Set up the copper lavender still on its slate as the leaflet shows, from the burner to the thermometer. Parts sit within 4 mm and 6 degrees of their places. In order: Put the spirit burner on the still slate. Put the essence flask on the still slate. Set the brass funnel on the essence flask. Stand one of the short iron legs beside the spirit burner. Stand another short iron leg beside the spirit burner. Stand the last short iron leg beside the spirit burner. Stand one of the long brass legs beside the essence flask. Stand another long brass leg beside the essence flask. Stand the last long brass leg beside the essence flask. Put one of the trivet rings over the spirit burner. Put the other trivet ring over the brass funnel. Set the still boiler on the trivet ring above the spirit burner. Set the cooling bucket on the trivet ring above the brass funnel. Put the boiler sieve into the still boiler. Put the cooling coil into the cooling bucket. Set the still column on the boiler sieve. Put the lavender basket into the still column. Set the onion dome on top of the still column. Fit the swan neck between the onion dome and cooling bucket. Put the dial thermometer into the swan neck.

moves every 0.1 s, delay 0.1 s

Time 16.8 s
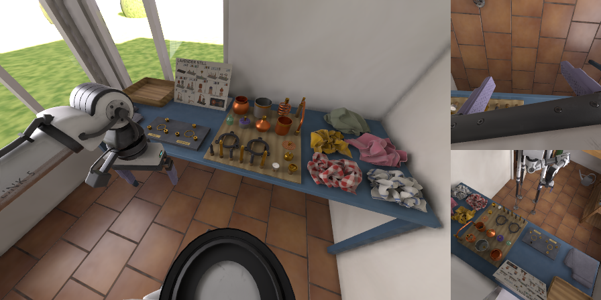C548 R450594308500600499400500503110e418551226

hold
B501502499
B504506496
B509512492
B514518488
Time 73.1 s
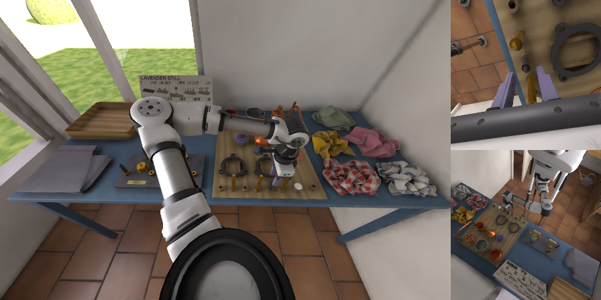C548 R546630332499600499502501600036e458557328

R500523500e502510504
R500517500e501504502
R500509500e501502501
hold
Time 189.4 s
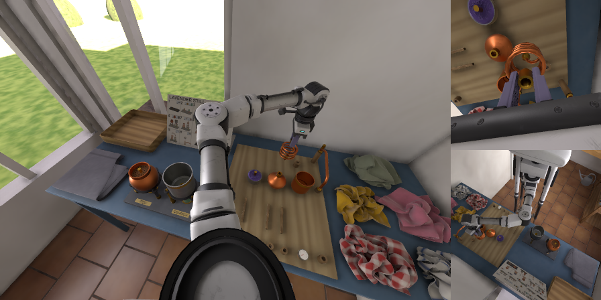C548 R571621372499600500528500596022e488566340

R448479482e448489483
R448480482e450490480
R448480482e453491478
R449479482e454491475
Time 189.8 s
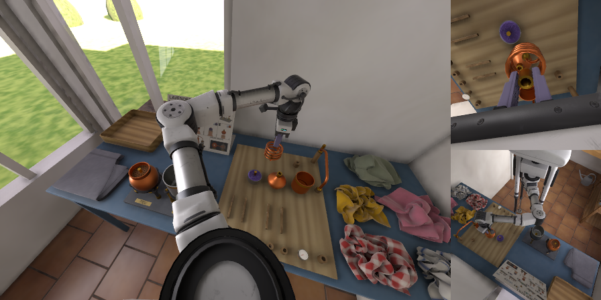C548 R550613365499600500528500596022e466561333

R449479482e455492472
R448479482e456494469
R448480482e458495467
R448480482e460497465
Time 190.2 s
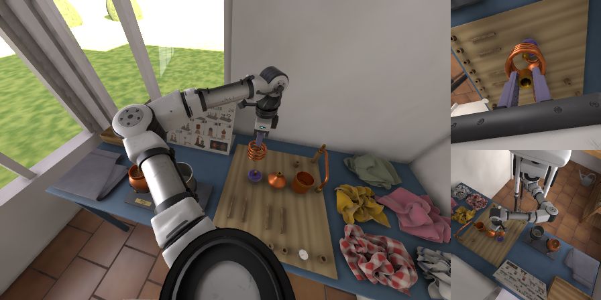C548 R529605358499600500528501596022e448558322

R448479483e463494462
R448479483e465483454
R449479483e469481452
R449479482500499500500e471491453
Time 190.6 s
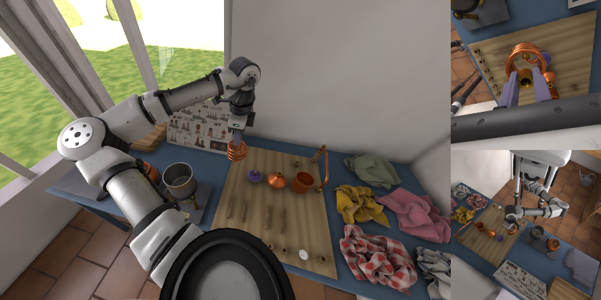C548 R508597351499600499528501596022e432555306

R449479482e474498455
R448480482e479488449
R448480482e482489449
R448481482e485494452
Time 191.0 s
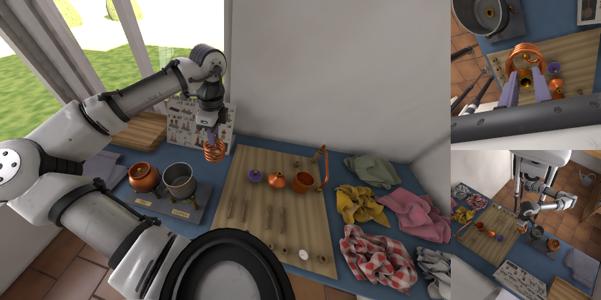C548 R487589343500600499527501596022e421551286

R448485483e489492450
R447495483e491496451
R450506483e493499453
R464526487e494505463
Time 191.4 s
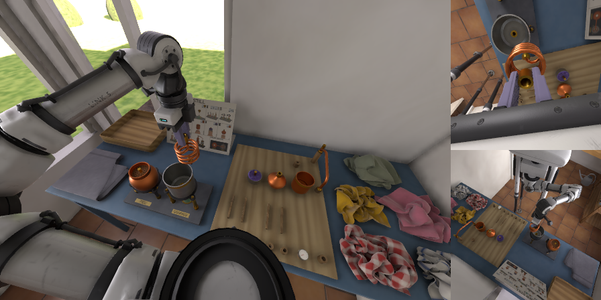C548 R466583336500600499527501596022e416548265

R479543493e494513477
R492549497e494519490
R498544499e494520496
R500533499e497515501
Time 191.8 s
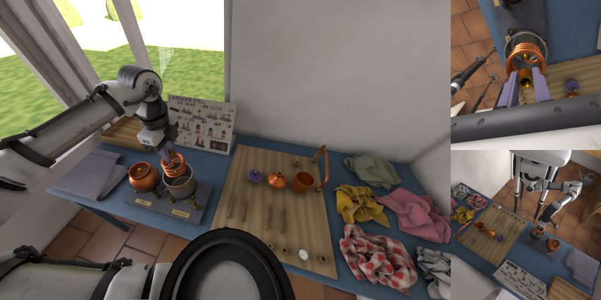C548 R455598332500600499527501596022e413554254

R500522500e497510499
R500511500
R500503500
hold
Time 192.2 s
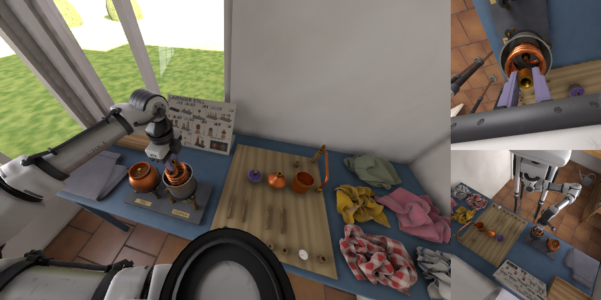C548 R455609332500600499527501596022e412558254

hold
R500505500500499500500
R500510500500498500500
R500512500500498500500
R500510500
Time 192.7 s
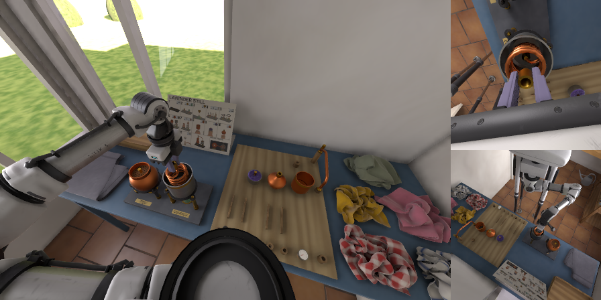C548 R455611332500600499526501597022e412560254

R500509500
R500509499
R500509500
R500509500
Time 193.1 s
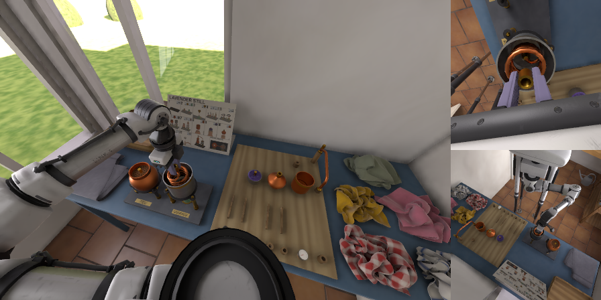C548 R455615332500600499525501597022e411562254

R501509500
R500508500e500501500
R500505500
hold
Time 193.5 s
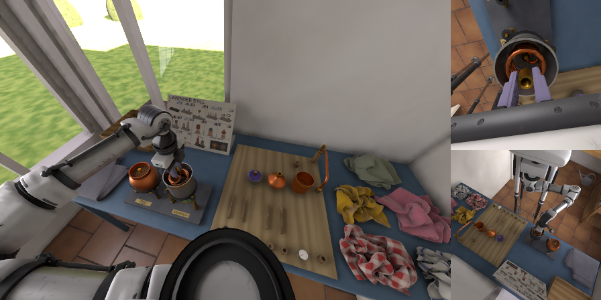C548 R455619332500600499525501597022e411564254

hold
R500502500499500500514
hold
hold
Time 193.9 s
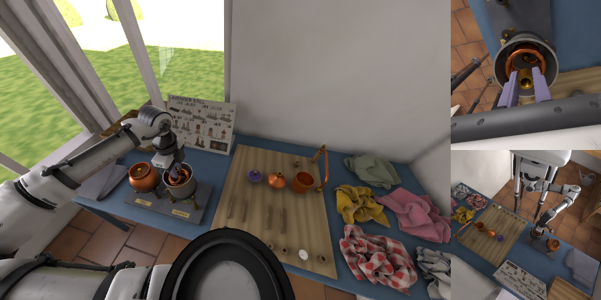C548 R455619332500600499525501597022e411563254

hold
hold
hold
R500495500
R500487500
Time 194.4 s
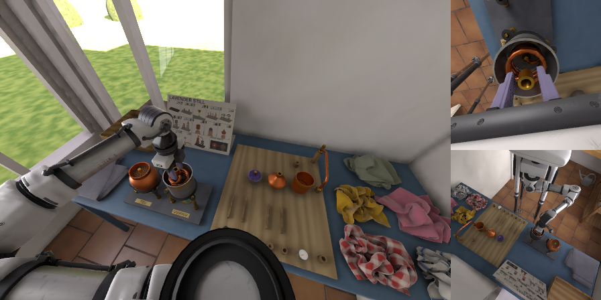C548 R455619332500600498525502597036e411563255

R505480500
R514475502
R528481504500500500540e505484519
R543494505500500500540e506486529
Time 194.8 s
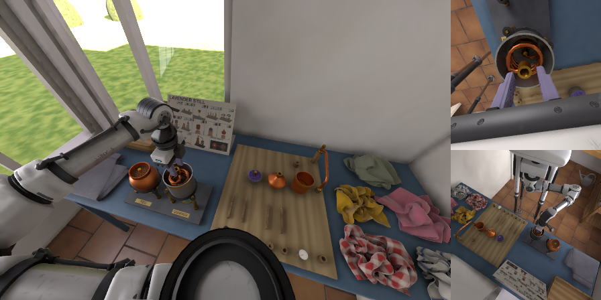C548 R458612332500600499525501597036e412560256

R553506506500500500540e508490539
R555511506500500500540e509494543
R555513506500500499540e512495545
R554514506500500499536e516496548
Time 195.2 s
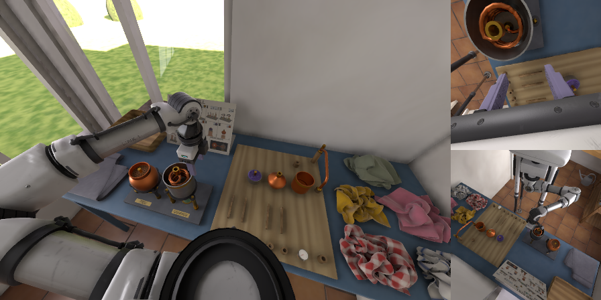C548 R477612335499600499525502597068e415555271

R554514506e520497550
R554514506e524498551
R555514506501501500500e528499551
R554514506e532499550
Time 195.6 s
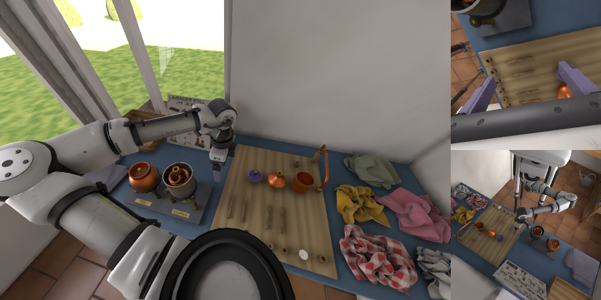C548 R499618337499600498525502597104e423554291

R554515506e535501548
R554514506e538503546
R555514506500501499500e541505544
R554514506e545505541
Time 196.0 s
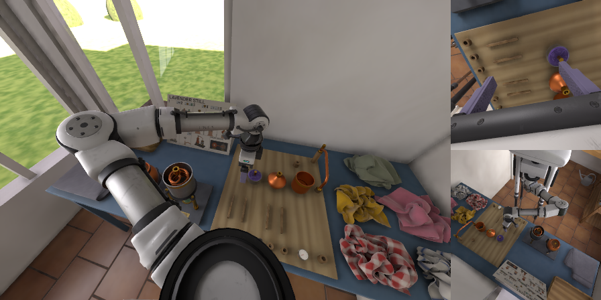C548 R521624340498600499526501597104e438554311

R554514506e546506537
R554514506e549509534
R554514506e549510530
R554515506e550510526
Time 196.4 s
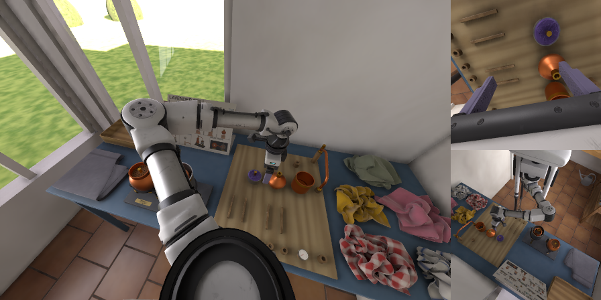C548 R544630342499600499526501596104e457557327

R554515506e550510522
R554515506e552512519
R553516506e551513515
R553517506500501499500e552516512
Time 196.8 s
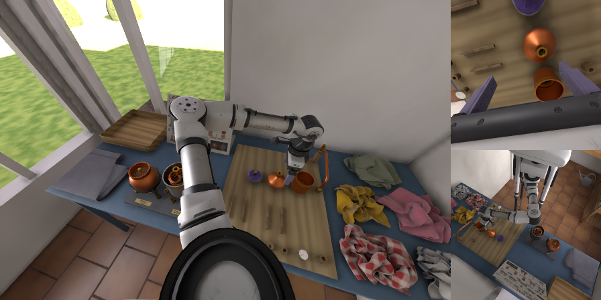C548 R566636345498600499526501596104e478561337

R549518506e547515508
R544518505
R533518504501500500500
R519516503
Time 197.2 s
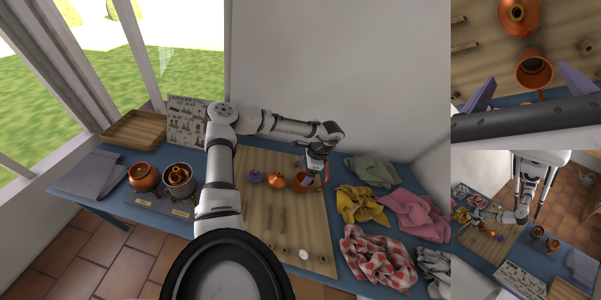C548 R586644347499600499527502596104e499567341

R507512502
hold
R501501500
hold
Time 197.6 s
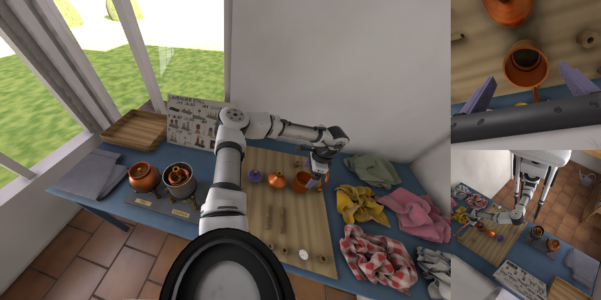C548 R591649348499600499527501596104e504571341

hold
R500506500
R500513500
R500520500e502508500
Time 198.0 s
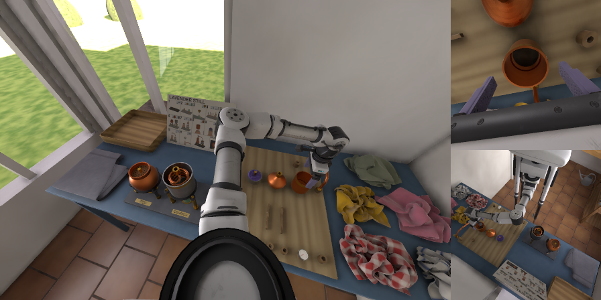C548 R592649348499600500527501596104e504571341

R500523500e502509501
R499520500
R500514500
R500510499
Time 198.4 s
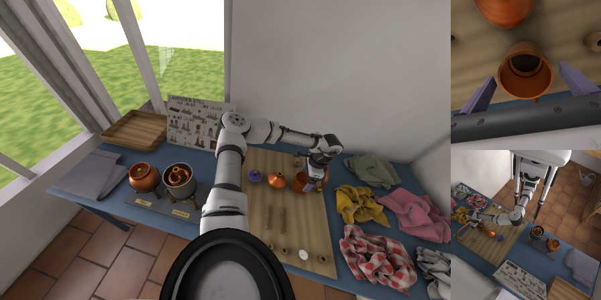C548 R592658348499600500527501596104e505576341

hold
hold
R500499500500500500460
R500499500500500500460
R500500500500500500460
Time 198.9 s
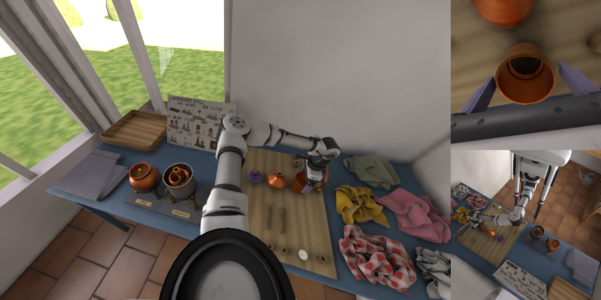C548 R592661347499600500527501596104e506578341

hold
hold
R500500500500500500460
R500500500500500500490
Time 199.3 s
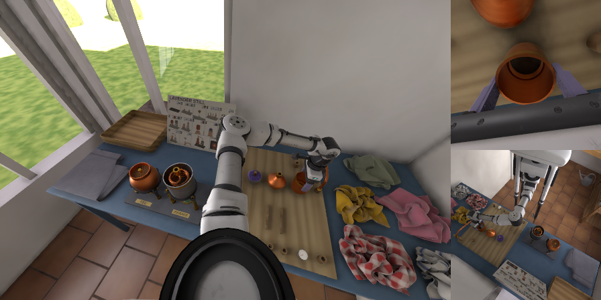C548 R592661347499600500527501596083e506578341

R500500500500500500490
R500500500500500500490
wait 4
R500491500
R499481500
R498467501e493480499
R496457502e491474498
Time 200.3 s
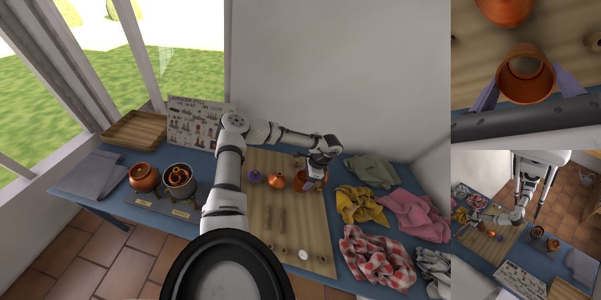C548 R591656347499600500527501596082e505576341

R490450504e485472497
R482448506e479474497
R472452509e470474495
R465457510e464476493
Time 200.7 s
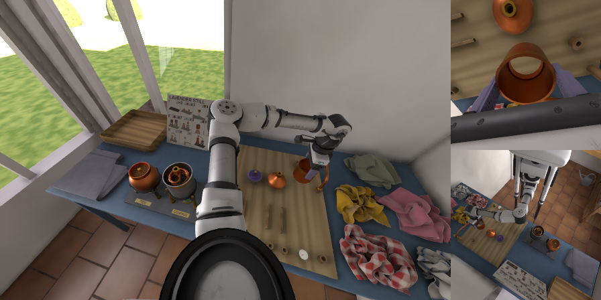C548 R586635349499600500527500596082e499565340

R458464512e459480491
R454468512e458485490
R451474512e455487487
R449478512e455490485
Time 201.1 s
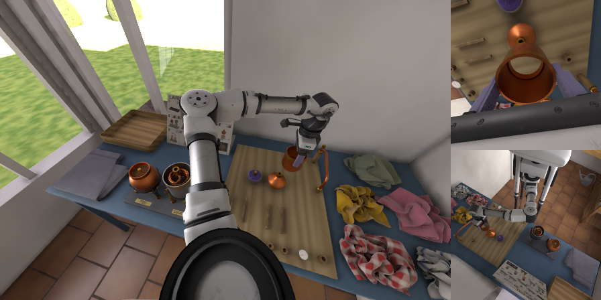C548 R569620354499600500527501596082e483556337

R447482511e454491482
R445485509e455494480
R445487508e456496478
R444488508e458497476
